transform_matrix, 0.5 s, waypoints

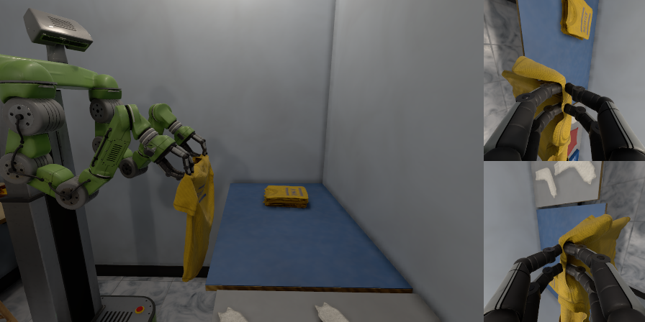R 533 -177 334, 70 0 -72, -72 -1 -70, 0, tips 17 -8 146, 18 5 146, -18 7 147, -18 -9 147. L 533 108 335, 70 0 -72, 72 0 70, 0, tips 18 6 146, 18 -8 146, -18 -6 147, -18 6 143. Base. Camera 740 -940 563, -3 97 -24, 100 3 -1
right matrix: 0.005 -0.716 0.698 0.533 -1.000 -0.008 -0.001 -0.177 0.006 -0.698 -0.716 0.334; gripper: 0.000; thumb: 0.017 -0.008 0.146; index: 0.018 0.005 0.146; middle: -0.018 0.007 0.147; ring: -0.018 -0.009 0.147
left matrix: 0.004 0.717 0.697 0.533 1.000 -0.003 -0.003 0.108 0.000 0.697 -0.717 0.335; gripper: 0.000; thumb: 0.018 0.006 0.146; index: 0.018 -0.008 0.146; middle: -0.018 -0.006 0.147; ring: -0.018 0.006 0.143
base: 0.000 0.000 0.000

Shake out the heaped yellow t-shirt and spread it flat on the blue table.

right matrix: -0.001 -0.876 0.482 0.532 -1.000 0.000 -0.001 -0.167 0.001 -0.482 -0.876 0.254; thumb: 0.018 0.037 0.109; index: 0.018 -0.049 0.087; middle: -0.018 -0.049 0.086; ring: -0.018 0.049 0.085
left matrix: 0.004 0.874 0.485 0.533 1.000 -0.005 0.000 0.118 0.003 0.485 -0.874 0.255; thumb: 0.018 -0.036 0.110; index: 0.018 0.046 0.089; middle: -0.018 0.048 0.086; ring: -0.018 -0.045 0.092
